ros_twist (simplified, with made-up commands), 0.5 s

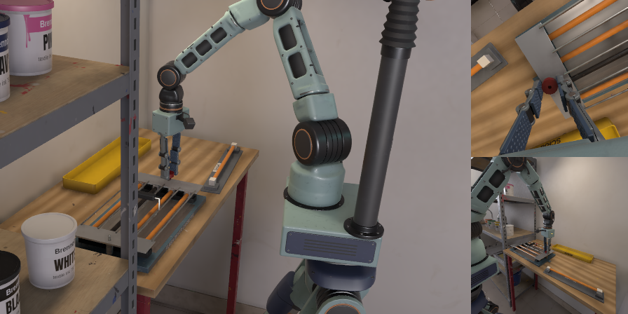R 433 -203 70, -1 0 -100, 43 90 0, 28. Base. Camera 124 1335 795, 7 -92 -39, -99 -11 7

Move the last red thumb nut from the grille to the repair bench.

twist: {linear: {x: 0.000, y: 0.000, z: 0.013}, angular: {x: 0.00, y: 0.00, z: 0.00}}
gripper: {position: 0.000}
cmd_vel: {linear: {x: 0.000, y: 0.000}, angular: {z: 0.000}}
